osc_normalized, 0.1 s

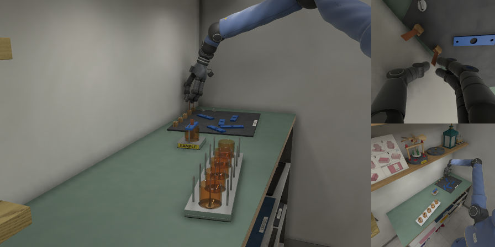R 244 -1198 96, 31 -19 -93, 4 98 -18, 13, tips 0 -18 176, 15 17 178, -15 17 178. Base. Camera 1080 323 415, -46 -85 -25, -88 47 0

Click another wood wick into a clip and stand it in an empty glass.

[0.000, 0.000, 0.000, 0.000, 0.000, 0.000, 0.83, 0.000, 0.000, 0.000, 0.000, 0.000, 0.000, 0.000, 0.000, 0.000, 0.000, 0.000, 0.000]
